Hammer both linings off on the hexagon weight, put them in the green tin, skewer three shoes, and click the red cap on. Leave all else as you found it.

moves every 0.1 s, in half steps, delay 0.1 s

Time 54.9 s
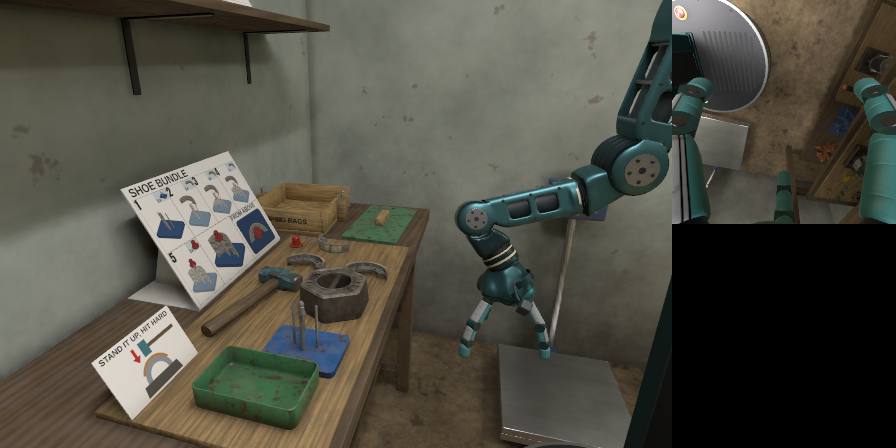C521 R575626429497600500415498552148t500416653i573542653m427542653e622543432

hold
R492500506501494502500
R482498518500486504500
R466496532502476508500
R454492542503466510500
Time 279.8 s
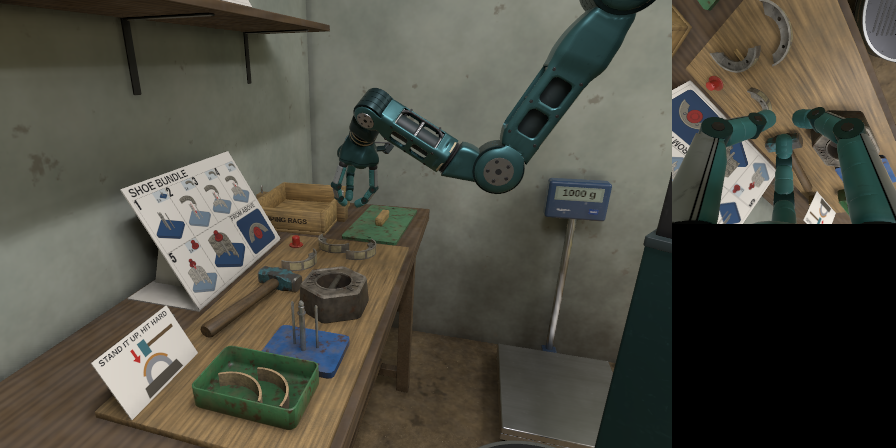C521 R506576498484598513511515402021t500481652i517510652m483510652e575549457

B550500500
B556500500
B557500500
B552500500
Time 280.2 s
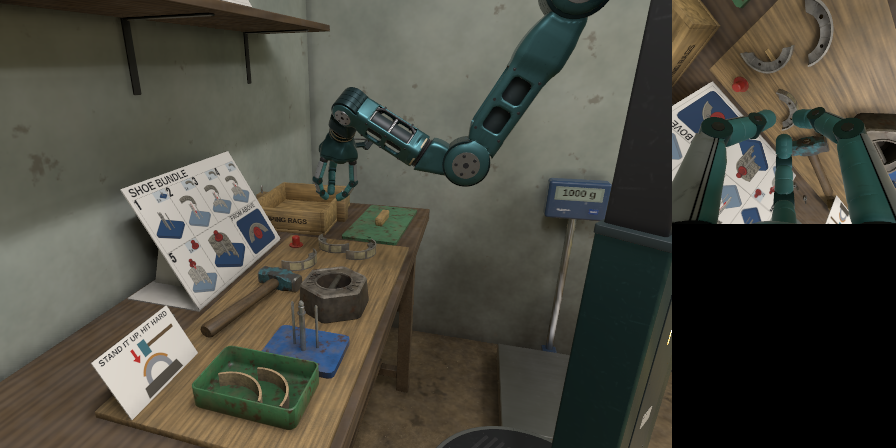C521 R493577515484598513512515402021t500481652i517510652m483510652e563549473

B543500500
R505496496 B529500500
B513500500
hold
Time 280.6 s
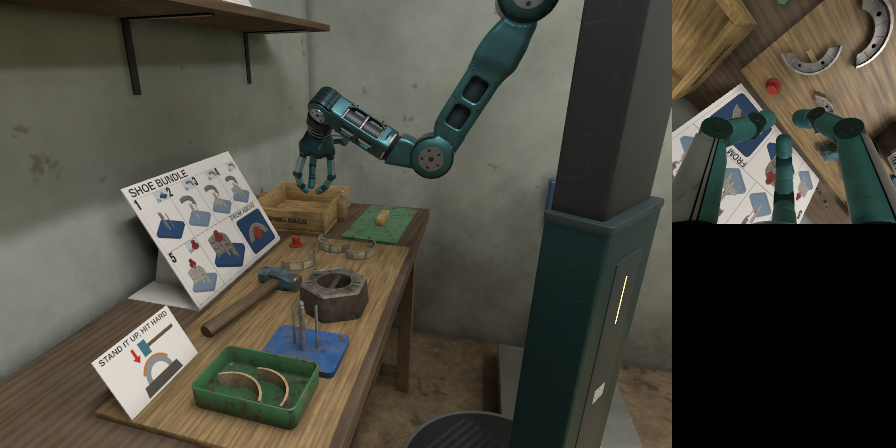C521 R481577530484598513512514402021t500481652i517510652m483510652e551549487

hold
hold
hold
hold
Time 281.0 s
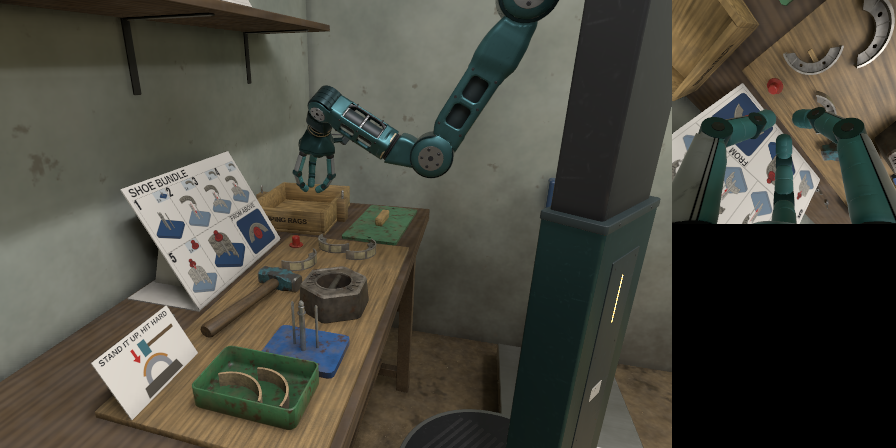C521 R482576529484598513511515402021t500481652i517510652m483510652e551549488

hold
hold
hold
hold
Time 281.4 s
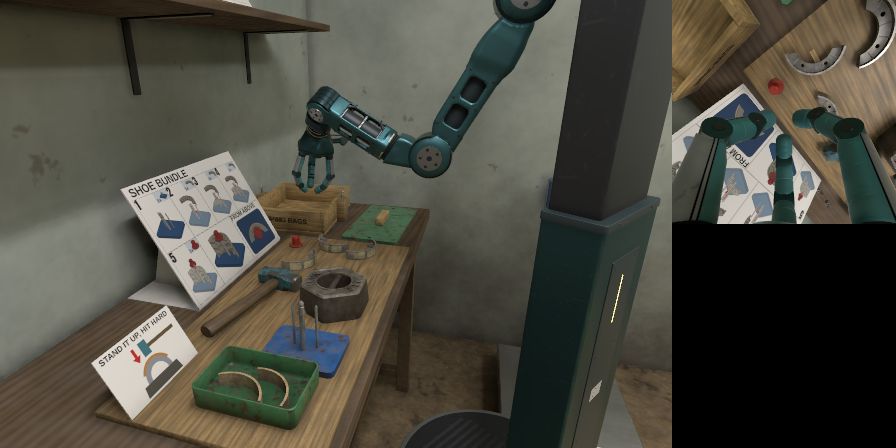C521 R481577530484598513512515402021t500481652i517510652m483510652e551549488

R497512488497506499500t500497500i502501500m498501500
R491526477496512495500t500492500i507504500m493504500
R487538464492518493500t500487500i511507500m489507500
R486546453489524492500t500484500i515508500m485508500
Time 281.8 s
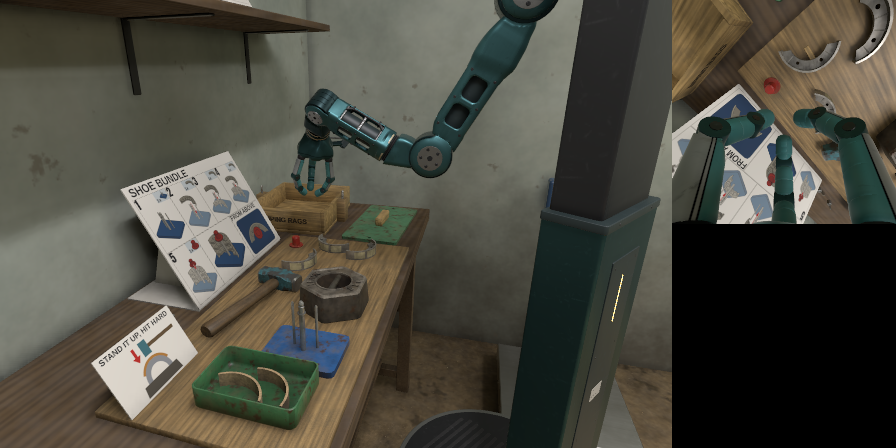C521 R481579527486598512508513401027t500478653i519511652m481511652e550548487

R486550447489526492500t500483500i516509500m484509500
R486552447489526492500t500483500i516509500m484509500
R487552449489526492500t500487500i512507500m488507500
R487552449489526492500
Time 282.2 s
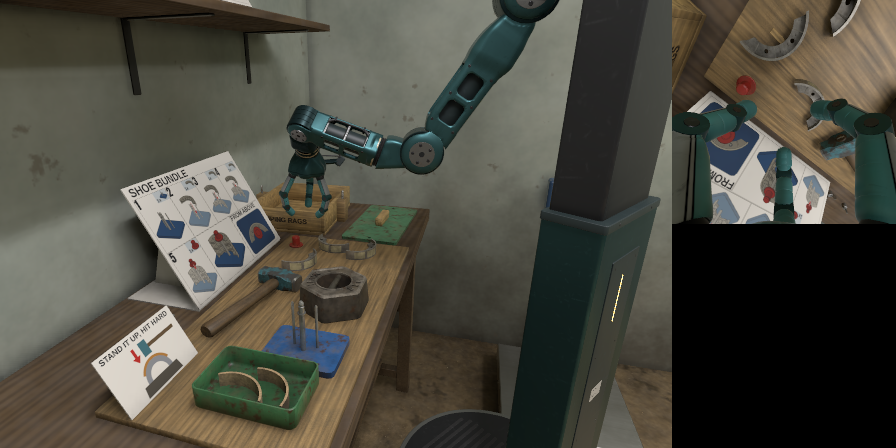C521 R478590516494600506490506401068t500457653i536521652m463521652e544545485

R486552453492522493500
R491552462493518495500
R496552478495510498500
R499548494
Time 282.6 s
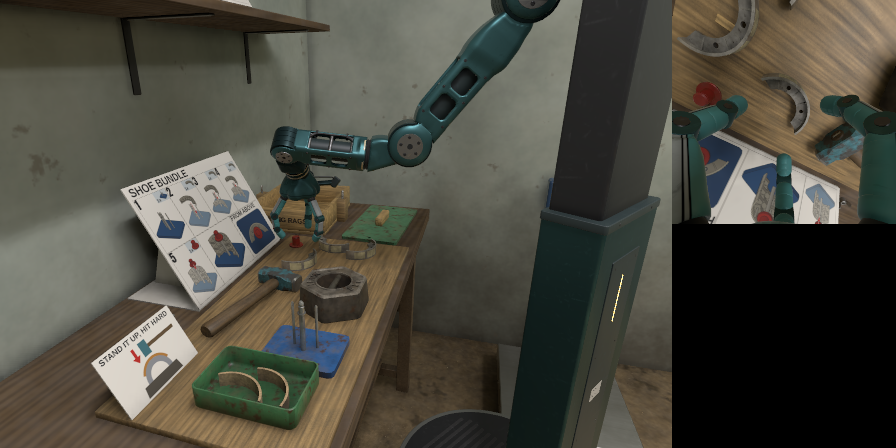C521 R475601507500600501474501404084t500450653i543525652m457525652e537540482

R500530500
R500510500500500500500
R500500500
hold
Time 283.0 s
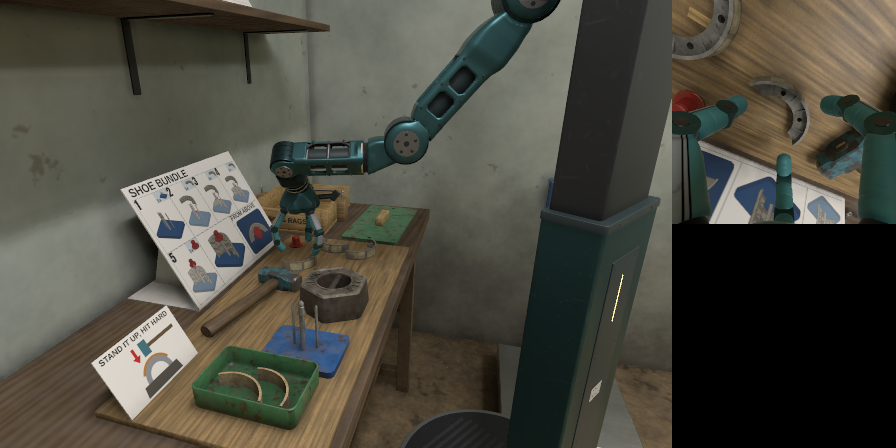C521 R475608506500600500472500404084t500450653i543525652m457525652e535539482

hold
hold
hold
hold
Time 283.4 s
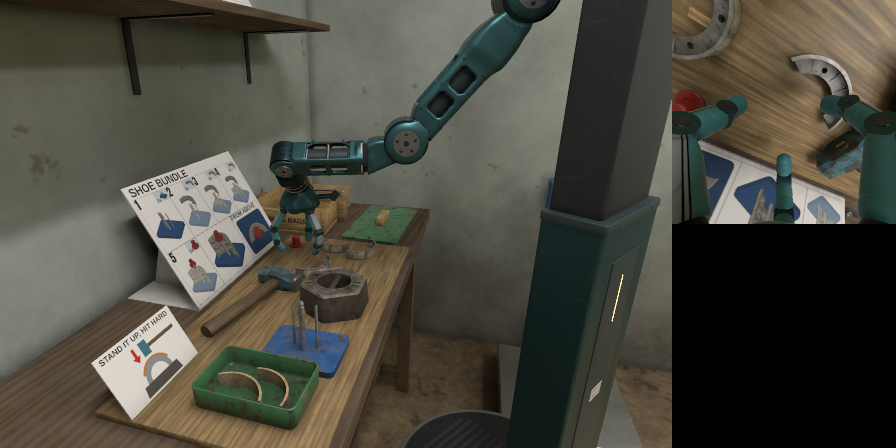C521 R475608505500600500472500404084t500450653i543525652m457525652e535539482

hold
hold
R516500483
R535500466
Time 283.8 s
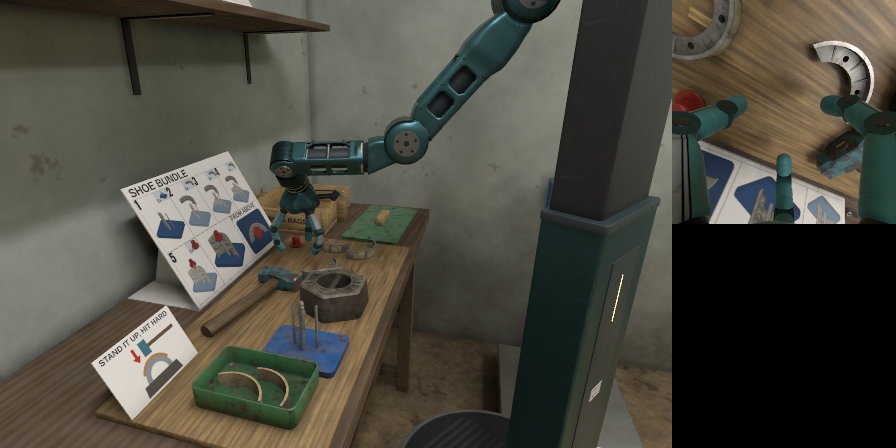C521 R475608506500600500472500404084t500450653i543525652m457525652e535539482

R547502451
R552502446
R547502451
R535502463
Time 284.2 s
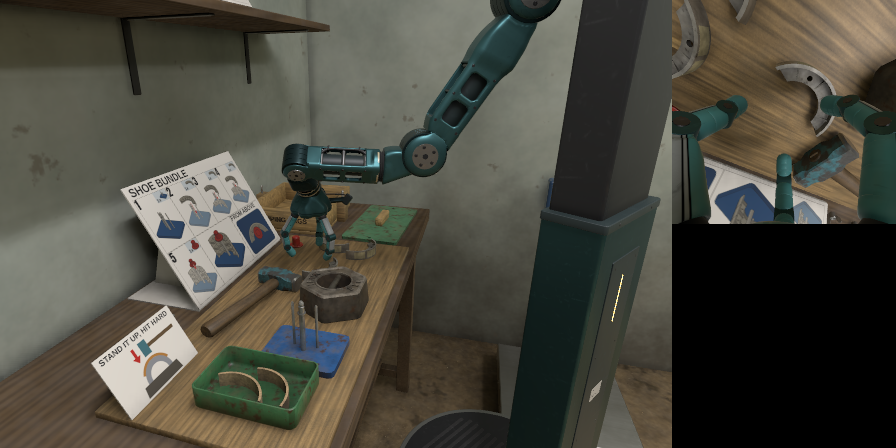C521 R484608496500600500472500404084t500450653i543525652m457525652e545546478

R519502480
hold
R500500500
hold
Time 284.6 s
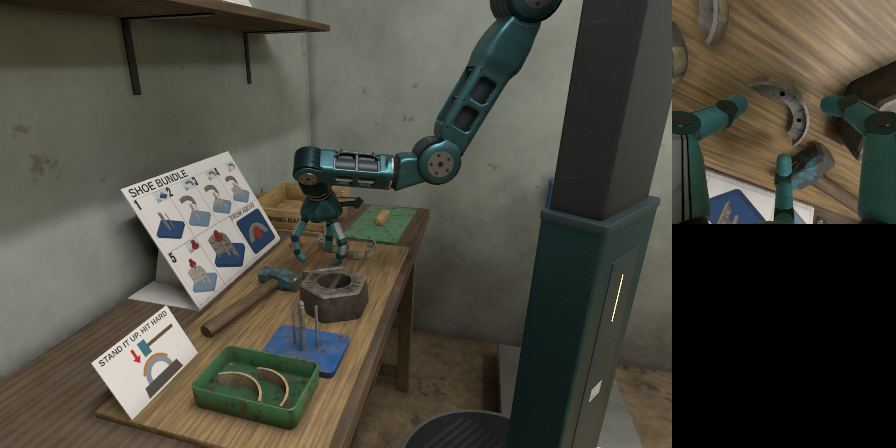C521 R489608491500600500472500404084t500450653i543525652m457525652e550549476

R500500500
R500512500
R500526500500498500500
R500532500
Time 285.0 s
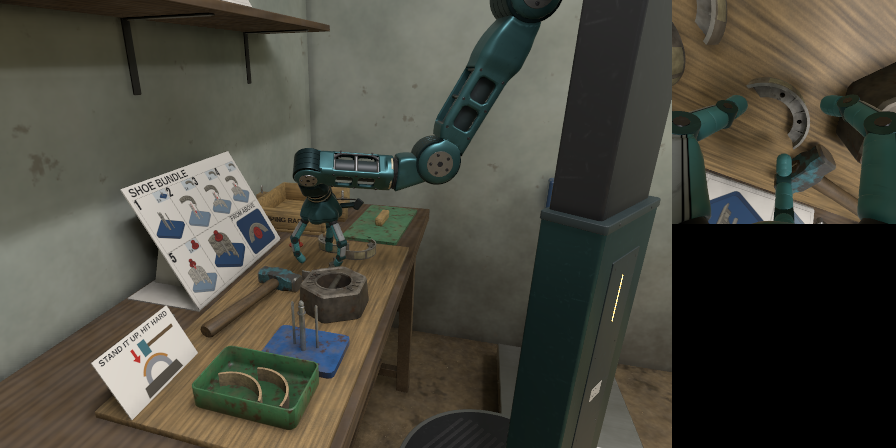C521 R489610491500600500472500404084t500450653i543525652m457525652e550549476

R500532500
R502528499
R502520499
R501512497
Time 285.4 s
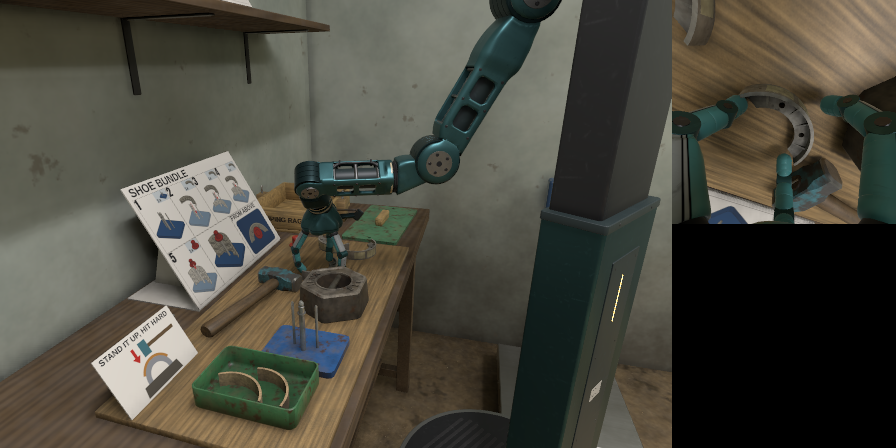C521 R489616491500600500473500404084t500450653i543525652m457525652e550549476

R503506496
hold
hold
hold
Rt500504500i486492501m503498501
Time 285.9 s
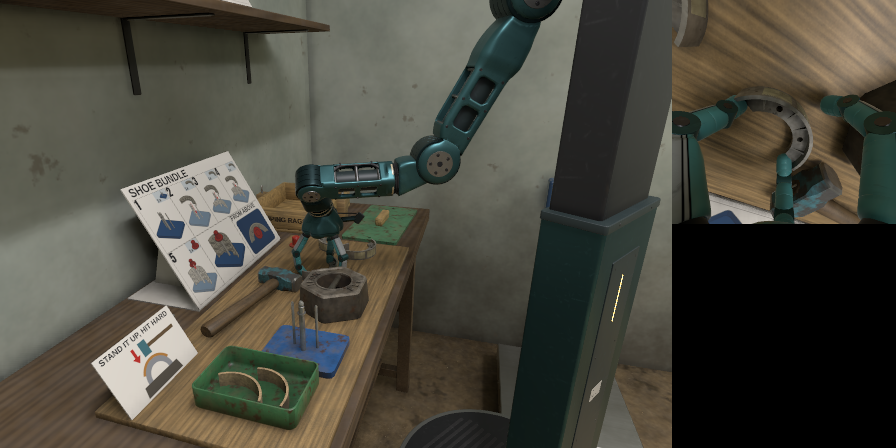C521 R490618490500600500473500404084t500450653i543525652m456525652e550549476

Ri490494503m503498500
Ri490494502
Ri488493501
Ri487492499
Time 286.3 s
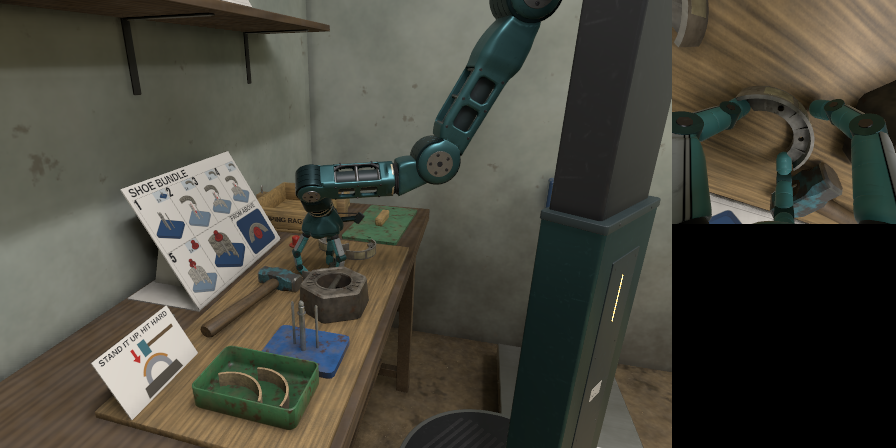C521 R490618491500600500473500404071t500453653i532519655m459524652e550549476

Ri486492498
Rt500501500i485491497m502499501
Rt500502499
Rt500503499m504498500
Rt500504499m505497500
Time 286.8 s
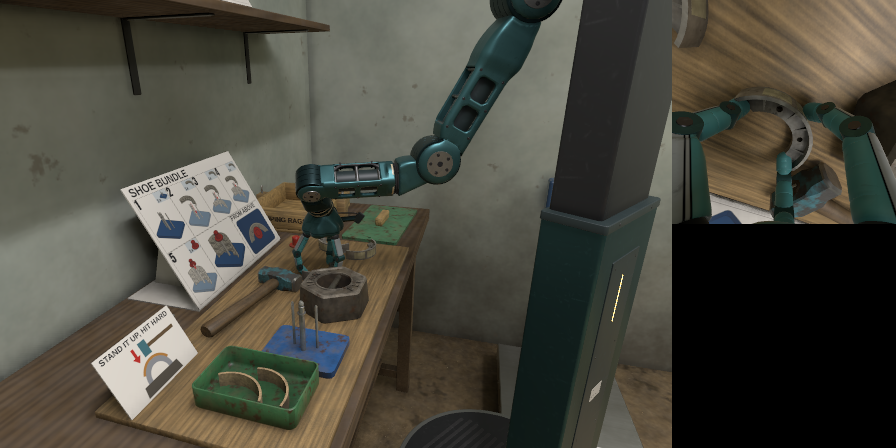C521 R490617490500600500473500404068t500453653i527516656m458524653e550549476

Rm507496499
Rt500505500
R500500500
R500486500
R500472500
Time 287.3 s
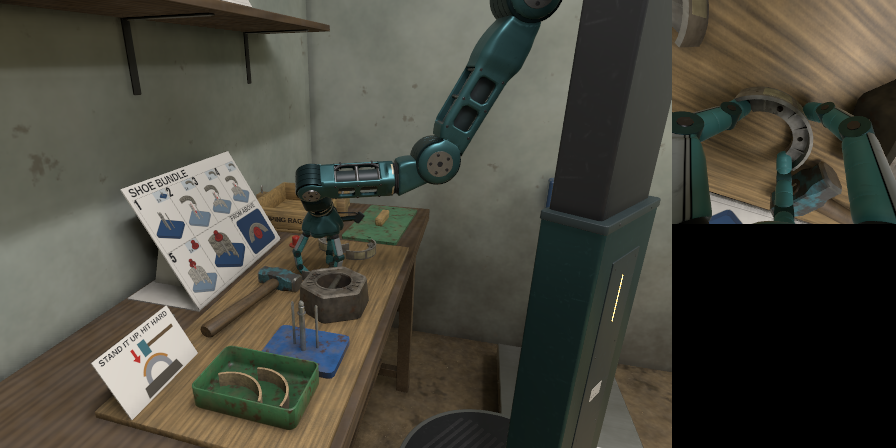C521 R490617490500600500473500404066t500454653i527516657m460523653e550549476

R498462501
R501464502
R501478502
R500492500
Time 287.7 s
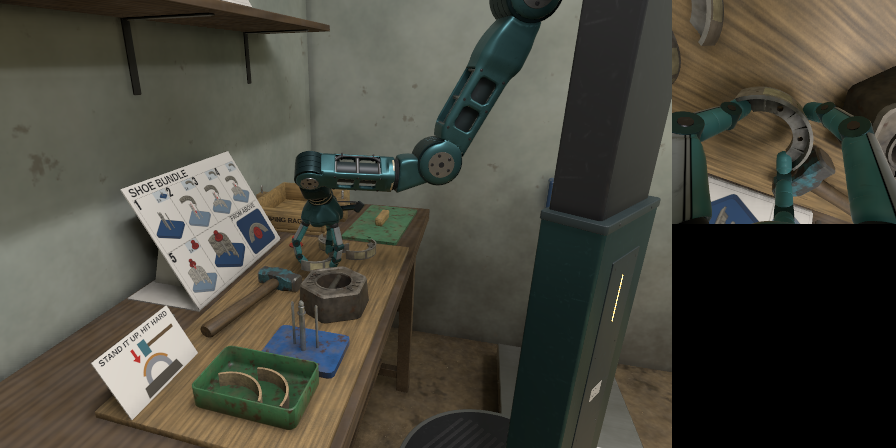C521 R490610491500600500473500404066t500454653i527516657m460523653e551549476

hold
hold
R499486498499492503500
R496470495499482507500
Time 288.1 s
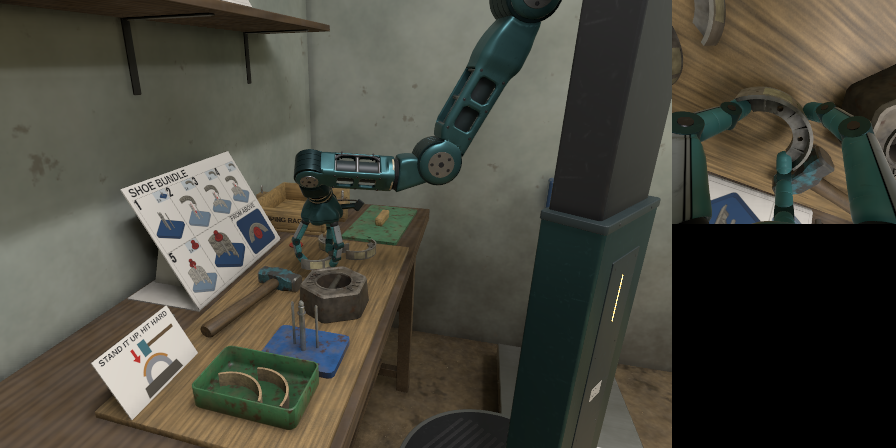C521 R489609491500600500473500404066t500454653i527516657m460523653e551549476

R495456489501474511500
R492450484502468514500
R491452477502464514500
R491458471504464513500
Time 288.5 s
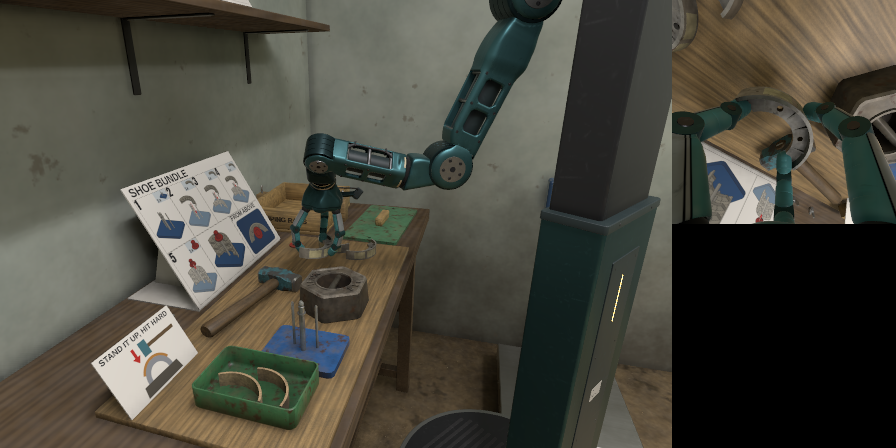C521 R488600488491600500494499400066t500454653i527516657m460523653e556552475

R492464464503464512500
R494472459503464512500
R494476454503462512500
R496480451504462509500
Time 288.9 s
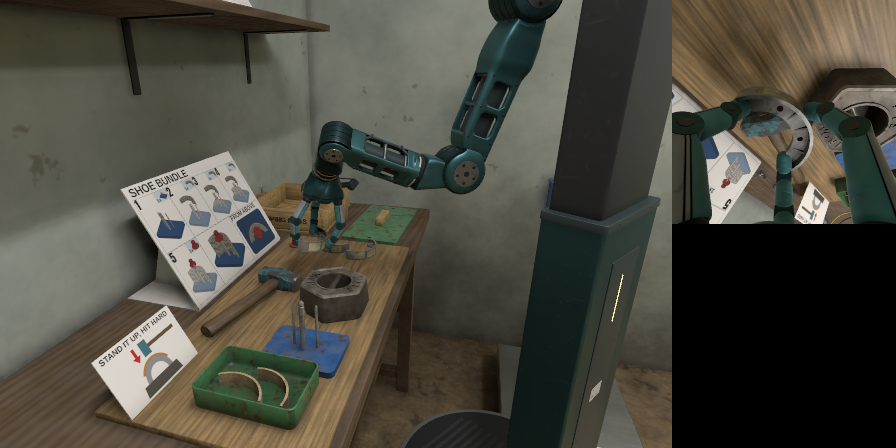C521 R486593480482598499521503402066t500454653i527516657m460523653e562554473

R496482446504462509500
R498484445503462507500
R497486444505462506500
R497488444504462505500
